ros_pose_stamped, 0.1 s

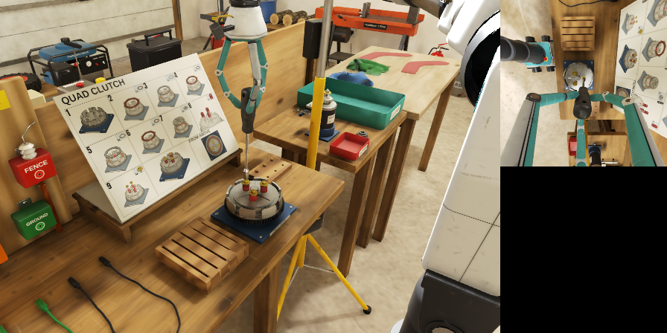R 478 -179 280, -1 0 -100, 84 -55 0, 26, tips 0 -18 198, 9 14 198, -23 6 199. Base. Camera 59 414 591, 48 -69 -54, -82 -57 0
pose: {position: {x: 0.4778, y: -0.1791, z: 0.2797}, orientation: {x: 0.880, y: 0.476, z: -0.003, w: 0.000}}
gripper: {position: 0.0259}
thumb: {thumb_x: 0.0000, thumb_y: -0.0175, thumb_z: 0.1975}
index: {index_x: 0.0093, index_y: 0.0139, index_z: 0.1978}
middle: {middle_x: -0.0230, middle_y: 0.0058, middle_z: 0.1993}
base: {forward: 0.0000, left: 0.0000, turn_left: 0.000}

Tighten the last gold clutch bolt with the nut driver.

pose: {position: {x: 0.4810, y: -0.1797, z: 0.2795}, orientation: {x: 0.764, y: 0.645, z: -0.003, w: 0.000}}
gripper: {position: 0.0289}
thumb: {thumb_x: 0.0000, thumb_y: 0.0108, thumb_z: 0.1860}
index: {index_x: -0.0231, index_y: -0.0120, index_z: 0.1786}
middle: {middle_x: 0.0214, middle_y: -0.0138, middle_z: 0.1783}
